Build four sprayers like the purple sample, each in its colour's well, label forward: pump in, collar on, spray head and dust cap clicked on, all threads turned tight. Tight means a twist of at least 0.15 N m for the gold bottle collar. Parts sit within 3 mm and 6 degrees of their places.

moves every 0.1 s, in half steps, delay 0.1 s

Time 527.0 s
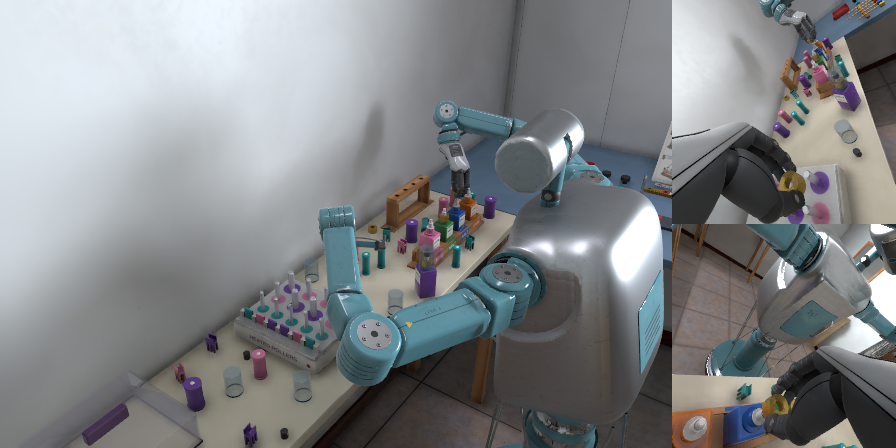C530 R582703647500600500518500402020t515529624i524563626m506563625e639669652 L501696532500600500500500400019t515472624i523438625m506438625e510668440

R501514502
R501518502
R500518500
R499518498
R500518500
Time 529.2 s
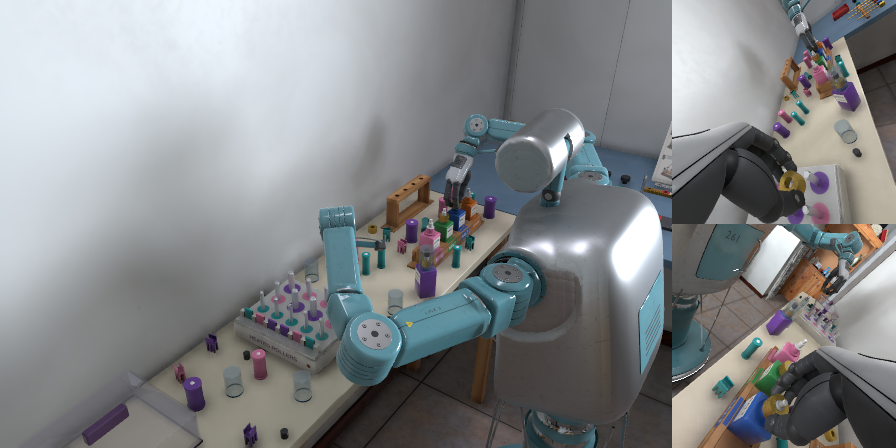C530 R583713647501600501429501430019t514529624i525562625m506563625e665673650 L501696532500600500500500400019t516472624i525439624m505438624e510668440

R500504500498608501500i497485495
R500504500501602502500t505527490
R500504500501600502500
R500504500500600500500
R500504500498602501500e468494514
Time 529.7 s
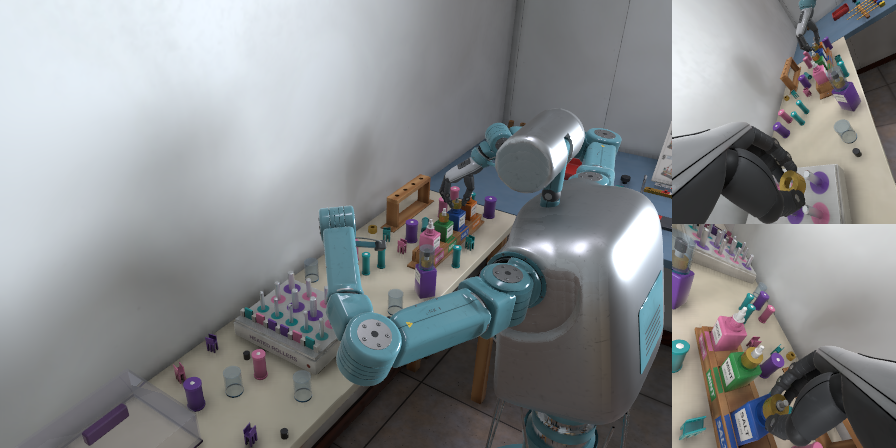C530 R583713647500600500402500518018t513529624i525562625m506563625e678672645 L501696532500600500500500400019t516472624i525439624m505438624e510668440

R499504498500608500500
R499504498500612500500t507526490
R499504498500614500500
R500504500500614500500e379494520
R497504499502614499500e381470512
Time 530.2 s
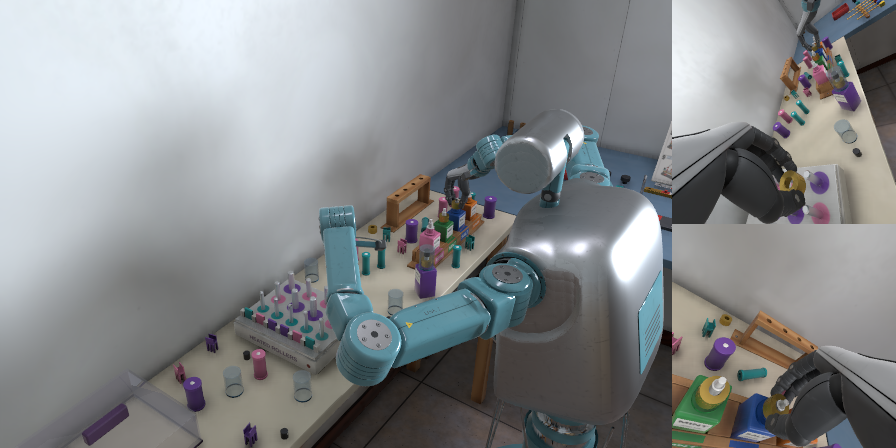C530 R583713647500600499459501591018t514529624i525562626m506563625e661671651 L501696532500600500500500400019t516472624i525439624m505438624e510668441

R497504499501614497500e389440499
R497504499501614497500e403420488
R500504500501614497500e417426480
R500504500501614497500e430440477
R498502501500594500500e448454479
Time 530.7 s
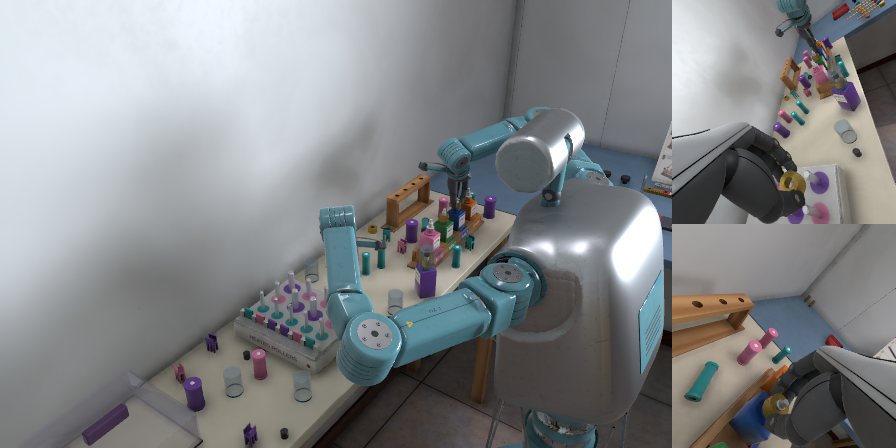C530 R582713647500600500557500582018t514529624i525562626m506563625e635656650 L501696532500600500500500400019t516472624i525439624m505438624e510668440

R498502501500552500500t506526491i496484494
hold
hold
R500500500
hold
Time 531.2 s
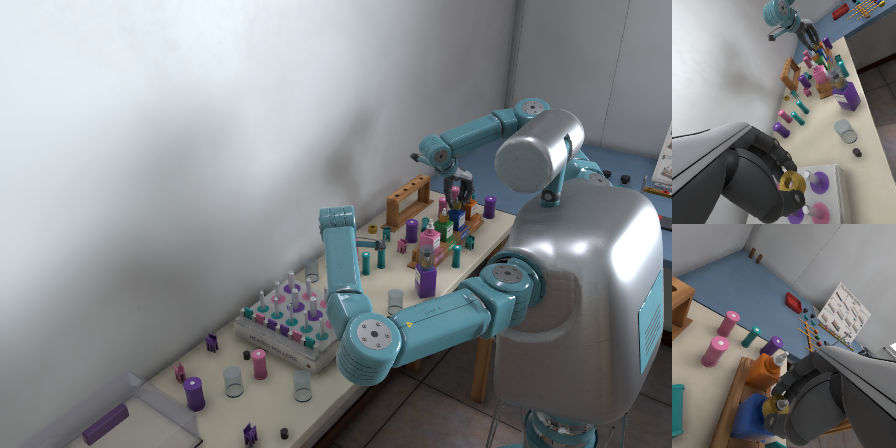C530 R582713647500600500586500551019t515529624i524563626m506563625e628651647 L501696532500600500500500400019t516472624i525439624m505438624e510668440

hold
hold
R500502500t504524492i498485495
R499504498500498500500t502511497i499493498m500496498e499492498
R499504498500492500500t500499500i500501500m500501500e498486494
R497502499500484500500e503478493
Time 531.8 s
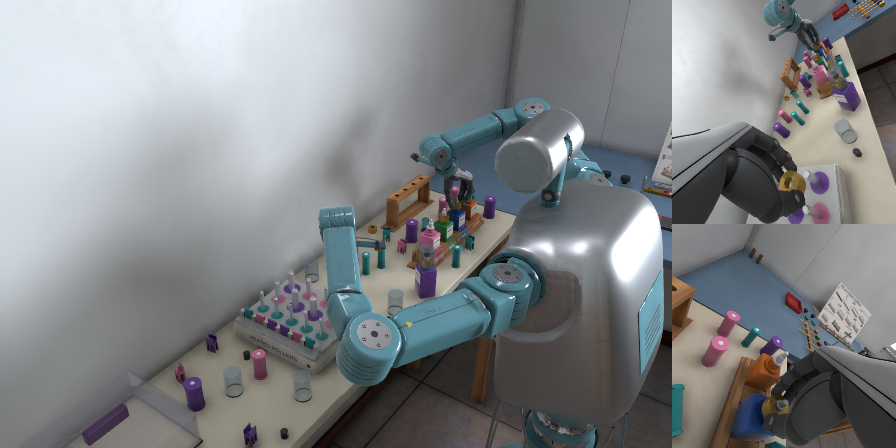C530 R583713647500600500586500551019t515529624i524563626m506563625e628650647 L501696532500600500500500400019t516472624i525439624m505438624e510668440

R498502501500464500500t500499500i499502500m500502500e513474494
R500502500500442500500t500498500i499502500m500502500e527474497
R502502499500414500500t500496500i500503500m500504500 Lt502478493i497511496m500508497
R500500500498392501500t500493499i500508499m500509500
R500500500498382501500t500495500i500507499m500506500
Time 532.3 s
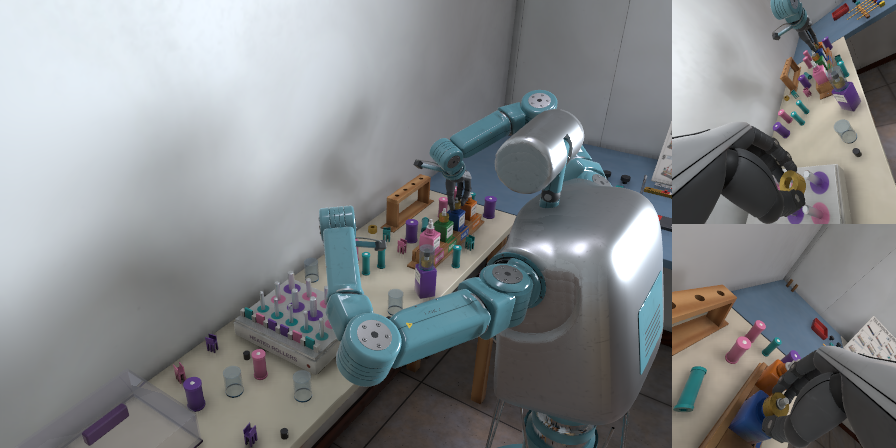C530 R582713647500600500557500582026t515525624i523567626m506566625e633645646 L501696532500600500500500400019t516472624i524439624m505438624e510669441

R503500501500382500500t500498500i500504499
R500500500500382500500i500501500
R500500500500382500500
R501498502501388502500
R501498502499394503500
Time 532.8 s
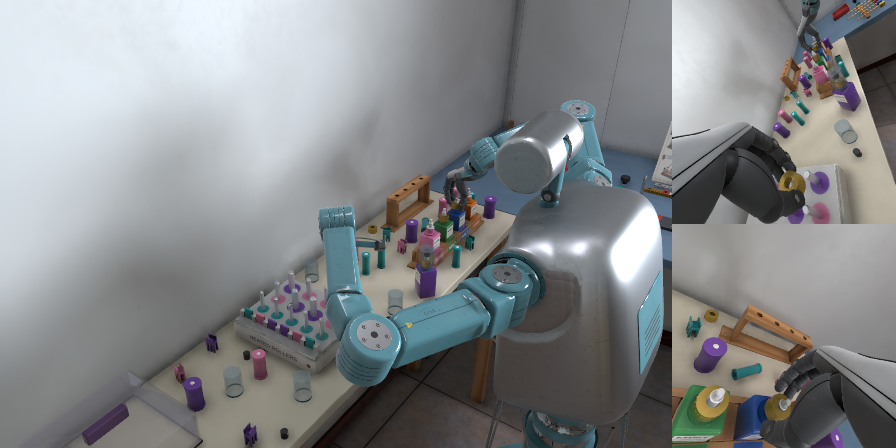C530 R582713646501600499454501589037t515521624i524573625m506572625e663655649 L501696532500600500500500400019t516472624i524438625m506438625e510669440

R501500502498400501500
R501502502500404500500
R499500503500408500500
R499500503500408500500
R499500503500408500500
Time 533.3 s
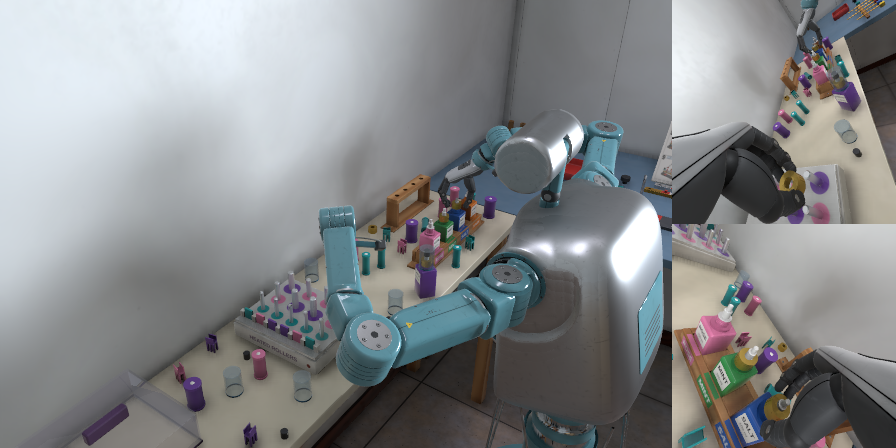C530 R583713646500600500402501518036t515521624i524573625m506572625e679667645 L501696532500600500500500400019t516472624i524438625m506438625e510669440

R501500502500404500500
R500500500500398500500
R499500498500390500500
R499500498498384501500
R499500498498380501500
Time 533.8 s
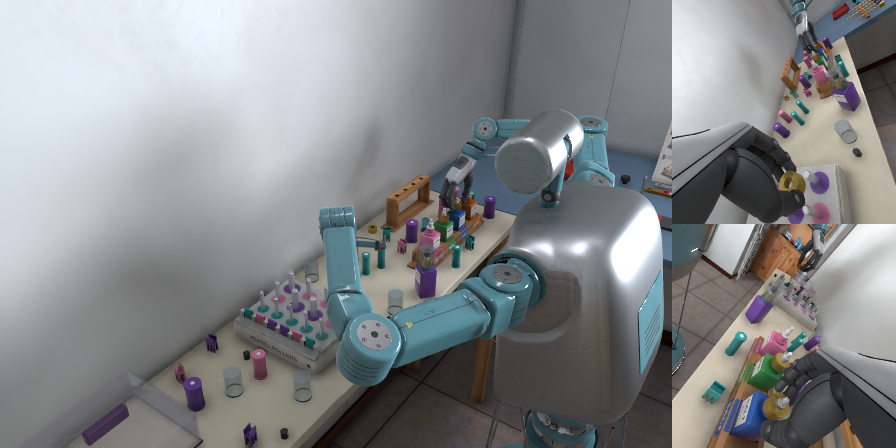C530 R583713647501600500425501434036t515521624i524573625m506572625e667663649 L501696532500600500500500400019t516472624i524438625m506438625e510668441

R497500499501380502500e392486511
R497500499501380502500
R500500500502380499500e396482495
R500502500502380499500 Lt501478493
R500500500502380499500e423486486
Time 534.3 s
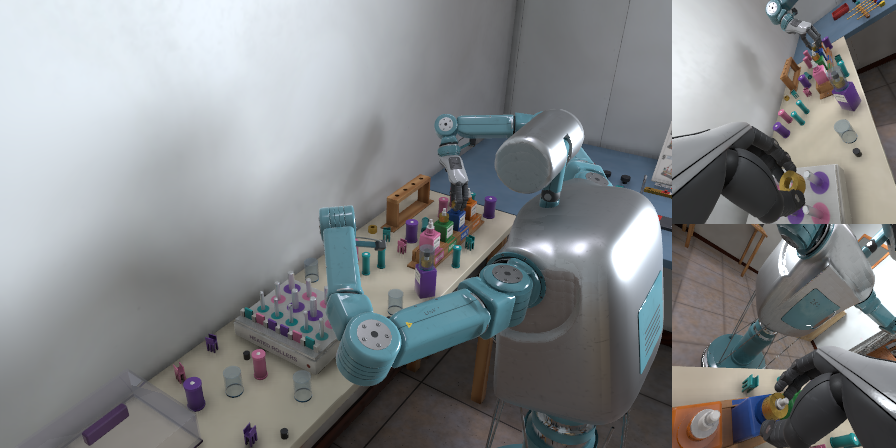C530 R582713647499600499523499403036t515521624i524573625m506572625e640660651 L501696532500600500500500400019t516472624i524438625m506438625e510668440

R500502500502380499500e441480484
R501500502503380501500e458470484
R501498502503398501500e474468486
R502498499502444499500
R500500500
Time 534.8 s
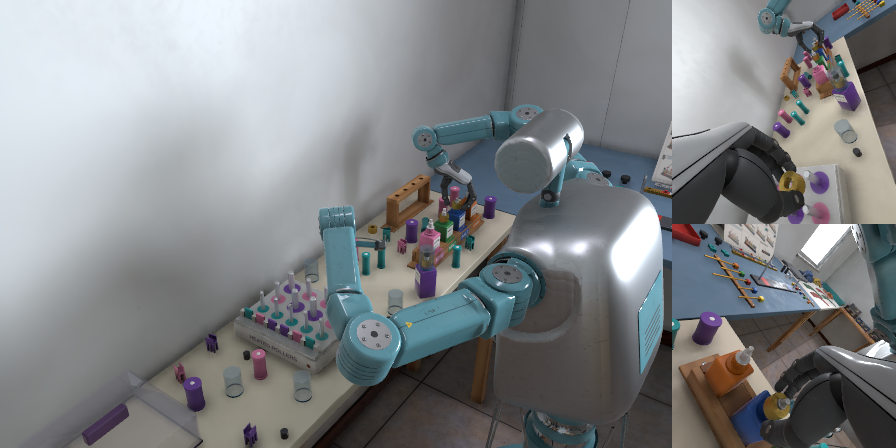C530 R582713647499600500596500472036t515521624i524573625m506572625e626655647 L501696532500600500500500400019t515472624i524438625m506438625e510668440

hold
hold
Rt500504500i500496500m500497500
Rt500505500m500496500
R500500500500502500500i500496500
R500500500500506500500t500504500i500496500m500496500
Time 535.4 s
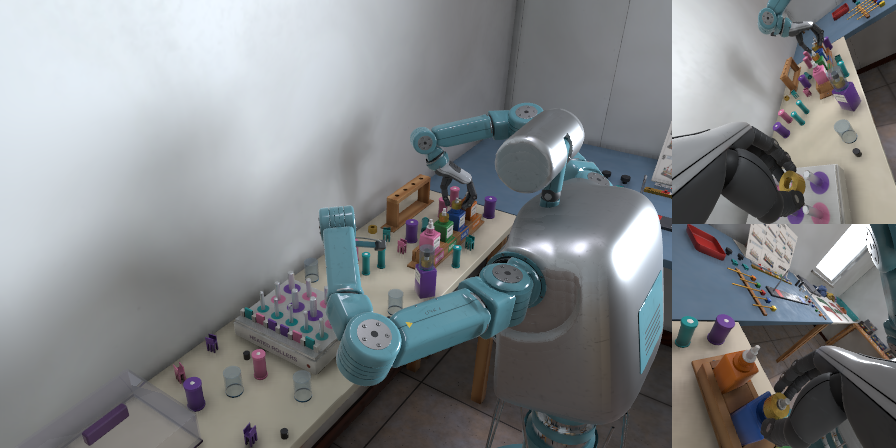C530 R582713647500600500598500479031t515524624i524570625m506570625e625654647 L501696532500600500500500400019t515472624i524438625m506438625e510668440

R500500500500518500500t500504500i500496500m500496500
R500500500500542500500i500496500
R500500500500568500500t500499500i500495500m500496500
R501500502500594500500t500506498i500497499m500498499e525508509
R501502502500612500500t502517495i499494498m500494497
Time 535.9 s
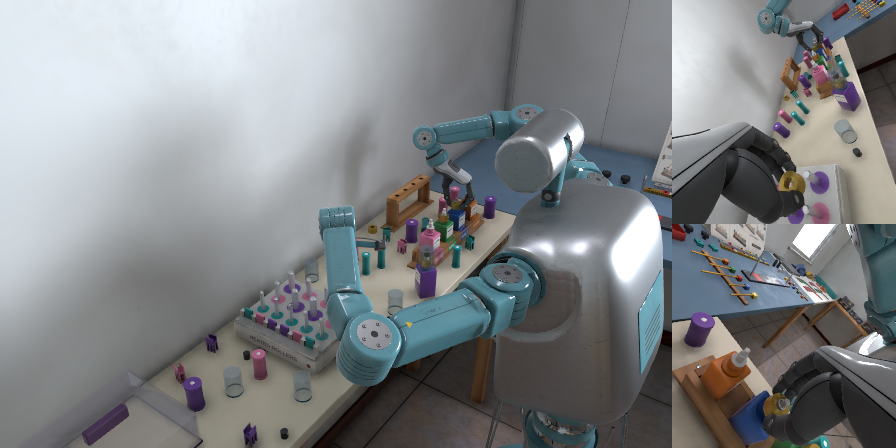C530 R582713647500600500587500451023t515527624i524565625m506566625e627656648 L501696532500600500500500400019t515472624i524438625m506438625e510668440

R501500502500618500500t503527490i498491496m500490495e567508513
R500500500500618500500i498489497m499489496
R500500500500620500500i498488496m499488495e598504507
R500500500500620500500t503523492
R502500499500620500500i498487496
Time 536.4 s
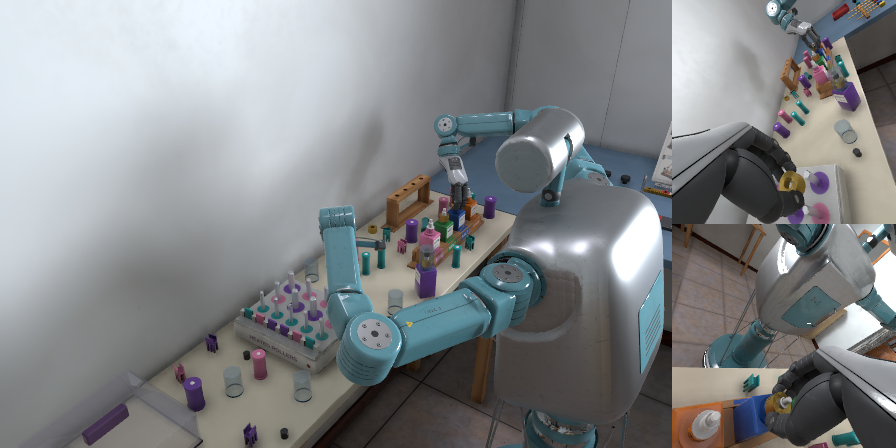C530 R582713647500600500500500400019t515531623i524565625m506565625e644658651 L501696532500600500500500400019t515472624i524438625m506438625e510668440

R502500499501618502500e613516485 Le500498500
R502500499501616502500
R500500500498612501500
R500500500498602501500
R499500498498596501500
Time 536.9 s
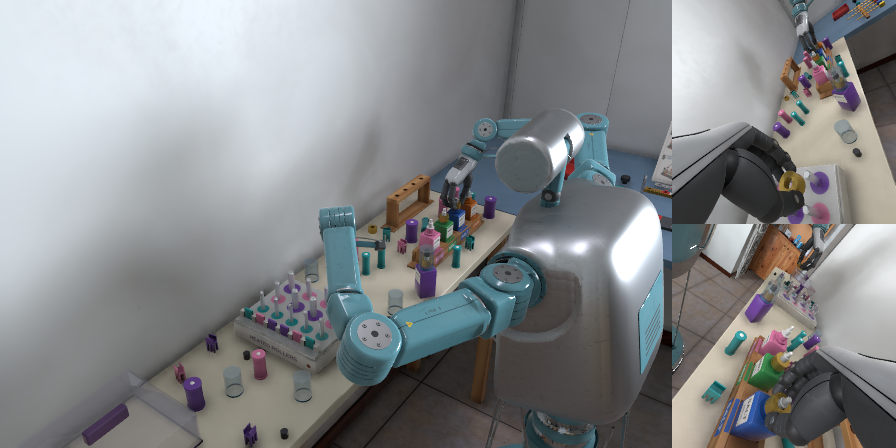C530 R583714647501600501413501452019t515531623i524564625m506565624e671662647 L501696532500600500500500400019t515472624i524438625m506438625e510668440

R499500498498592501500
R500500500500592500500
R500500500500594500500
R498500501501596502500e473492513
R498500501501600502500
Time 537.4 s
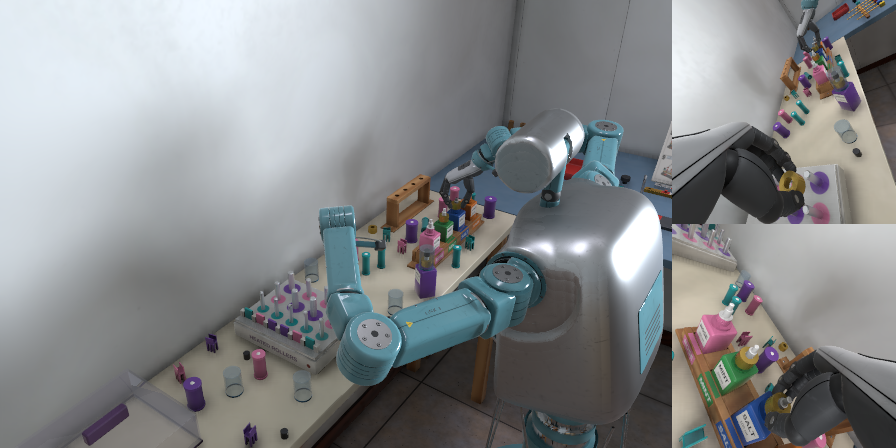C530 R583714646501600500406501534019t515531623i524564625m506565624e678665645 L501696532500600500500500400019t515472624i524438625m506438625e510668440

R498500501500606500500
R498500501500614500500
R498500501500620500500
R498500501500622500500e372452506
R498500501499620498500
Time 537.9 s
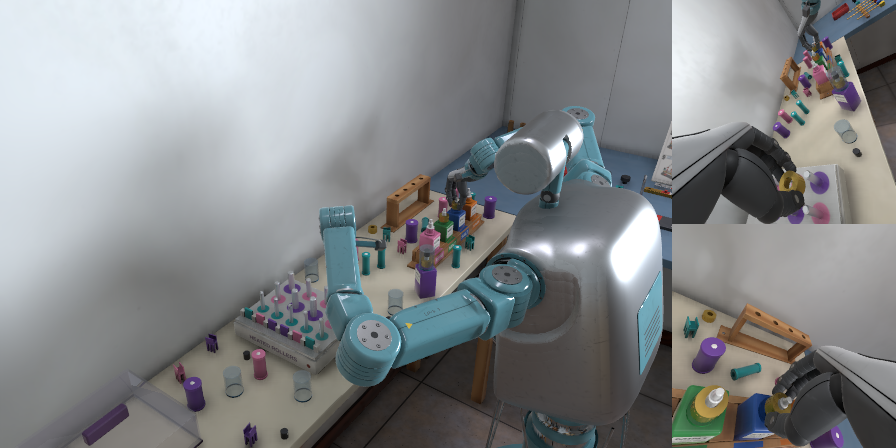C530 R582714647499600499476500597019t515531623i524564625m506565624e656657650 L501696532500600500500500400019t515472624i524438625m506438625e509669441

R500500500501620497500e388458483
R500502500501622497500e404452475
R500498500502620499500e422460473
R500500500500590500500e451476480
R500500500500542500500
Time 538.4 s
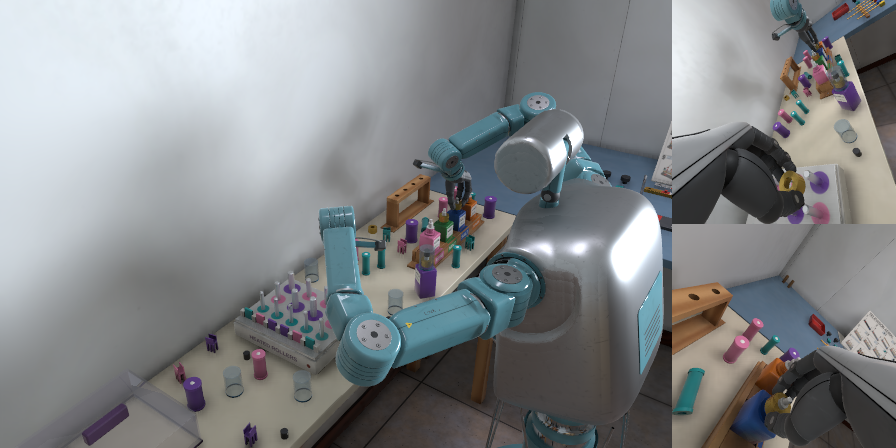C530 R582714647500600500575500566019t515531623i524564625m506565624e630646646 L501696532500600500500500400019t515472624i524438625m506438625e510668440

R500500500500510500500
hold
Rt503522492m500489496
Rt501511497i499494498m500495498 Lt503477493i498511497
R500498500500498500500t500499500i500501500m500500501
R500498500500494500500m500501500
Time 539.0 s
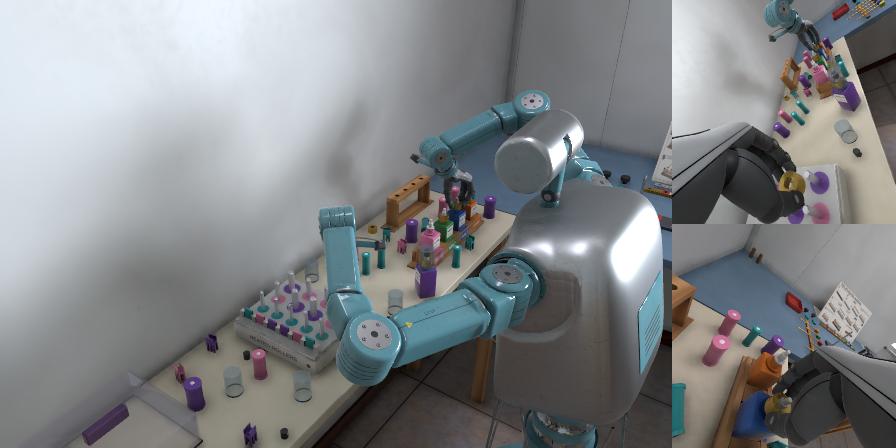C530 R582714647500600500586500551019t515530623i524564625m506565624e627645645 L501696532500600500500500400019t515472624i524438625m506438625e510668440

R500500500500490500500t500499500i500502500m500502500
R500500500500474500500t500499500i500502500m500502499
R500500500500452500500t500497500i500503500m500503500
R500500500500424500500t500493500i500505500m500506500
R500500500500400500500e562496510
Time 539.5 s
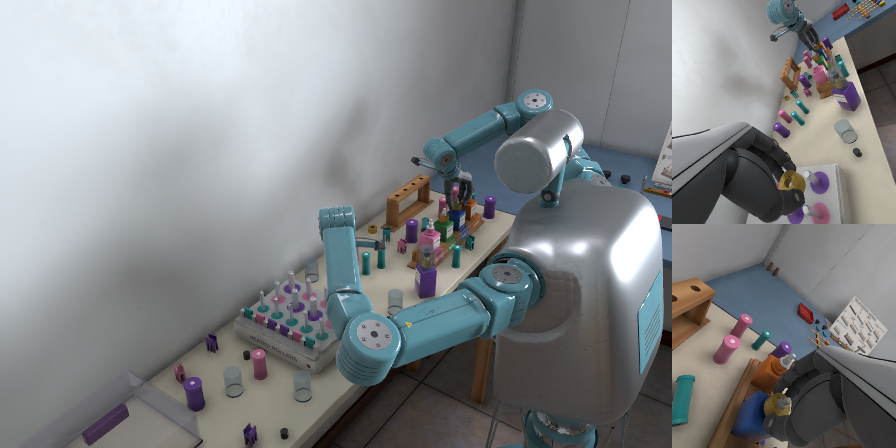C530 R582714647500600500574500567026t515527624i524568625m506568624e630644645 L501696532500600500500500400019t516471624i523437625m506438625e510668440

R500500500498386501500m501502500
R502500499498382501500
R502502499500380500500e625556515 Lt501479493m501509496
R502500499500380500500m500500501e631578506
R501500502500386500500t500500501
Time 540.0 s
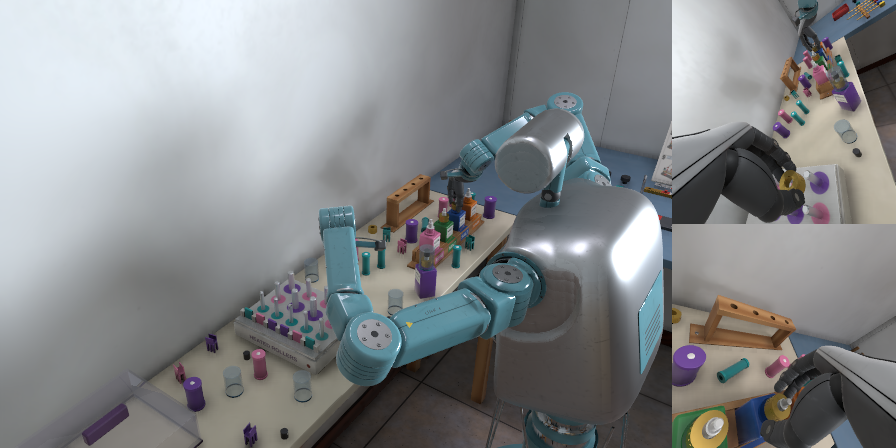C530 R582714646500600499483501598036t515521624i524572625m506572625e653650649 L501696532500600500500500400019t516471624i523437625m506437625e510668440

R501498502501392502500
R501500502501396502500
R501500502500402500500
R499500503498408501500
R499500503498408501500
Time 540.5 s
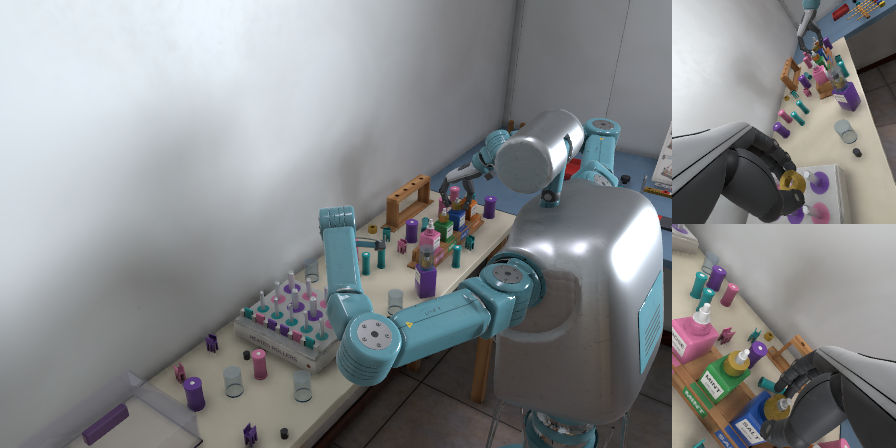C530 R583714646500600500408500540036t515521625i524572625m506572625e677666645 L501696532500600500500500400019t516471624i524437625m507437625e510668440

R499500503500408500500
R501500502502406499500
R500500500500400500500
R499500498500394500500
R497500499501386502500
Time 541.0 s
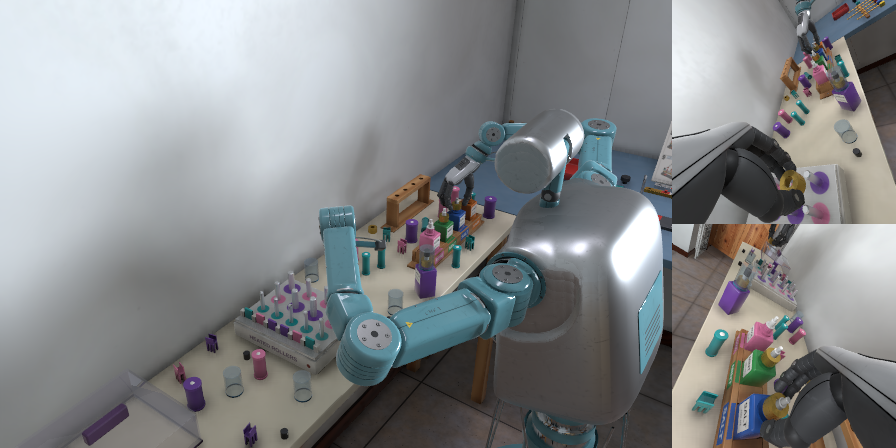C530 R583714647501600500409501458036t515521625i524572625m506572625e673665647 L501696532500600500500500400019t516471624i524437625m507437625e510668440

R499500498500382500500
R499500498500380500500
R499500498500380500500
R500500500500380500500e394484499
R500500500502380499500
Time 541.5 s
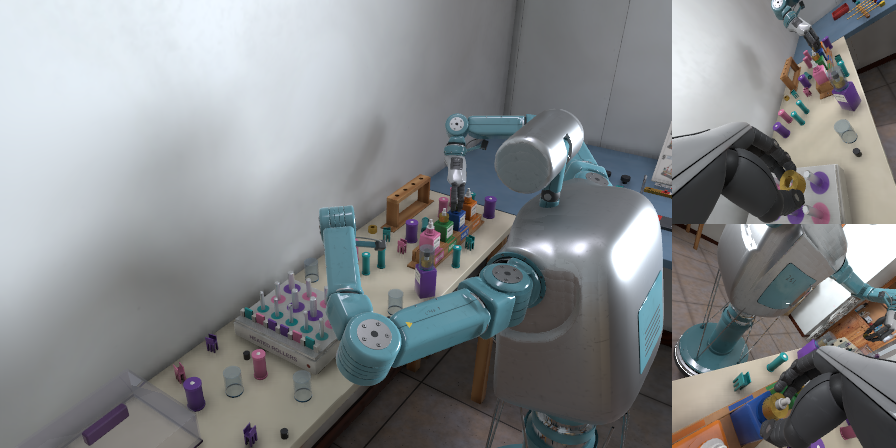C530 R582714647500600500493500400036t515521625i524572625m506572625e647663652 L501696532500600500500500400019t516471624i524437625m507437625e510668440

R500500500502380499500e419484486
R500502500502380499500e431476483
R501500502503380501500e450466483
R500498500503386501500
R500498500502424499500e483486492
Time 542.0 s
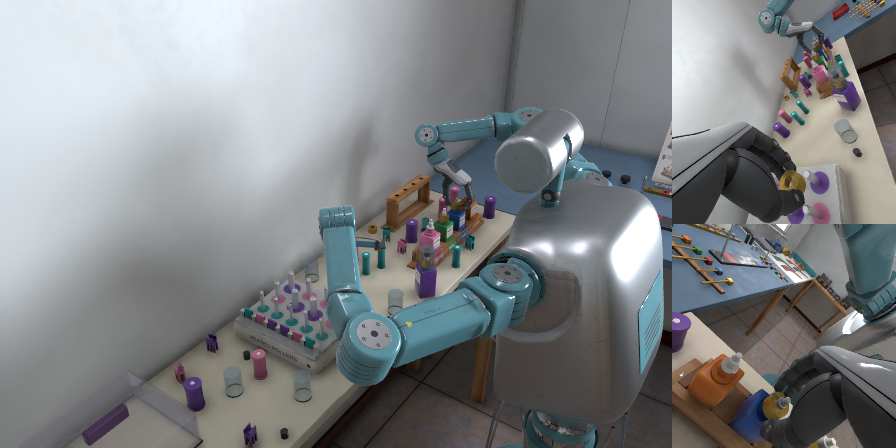C530 R582714647499600499585500448036t515521625i524572625m506572625e627657648 L501696532500600500500500400019t516471624i524437625m507437625e510668440

hold
R501500502500496500500
R500502500500500500500
R500502500t500503500i500499500m500497500
Rt500506500i500496500m500495500
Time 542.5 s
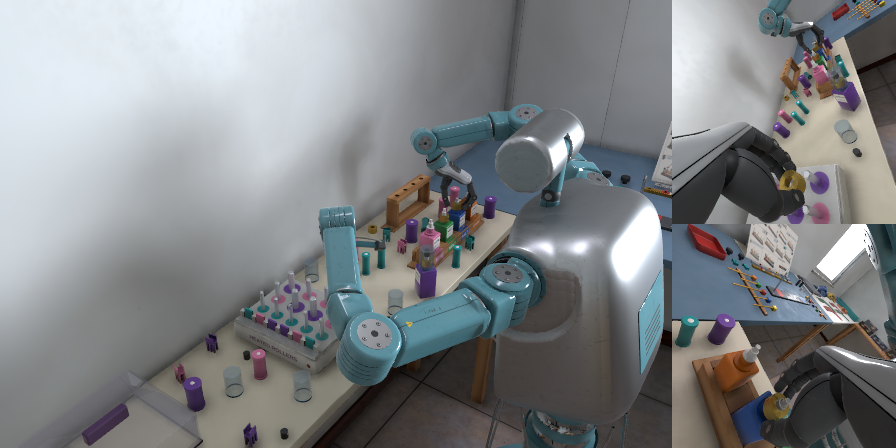C530 R582714647500600500598500479036t515521625i524572625m506572625e625655647 L501696532500600500500500400019t516471624i524437625m507437625e510668440

R500502500500502500500t500506500m500495500
R500502500500506500500t500506500i500496501m500495500
R500500500500512500500t500505500i500496500m500495500
R501500502500532500500t500505500i500495500m500494500
R501500502500556500500t500500499i500494499m500500499e509502503
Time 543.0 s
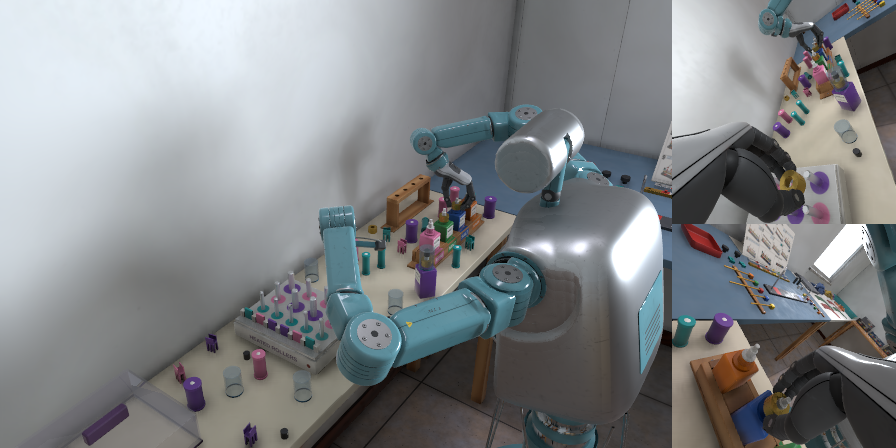C530 R582714647500600500597500475024t515528625i524567626m506566626e625655648 L501696532500600500500500400019t516471624i524437625m507437625e510668440

R500500500500584500500t500506498i500497499m500497498
R500500500500606500500t502517495i499494498m500492497e538506511
R500502500500616500500t503523493i498493498m500489496
R501500502500618500500i498492498
R501500502500620500500t504522492i498491497m499488495e589508511
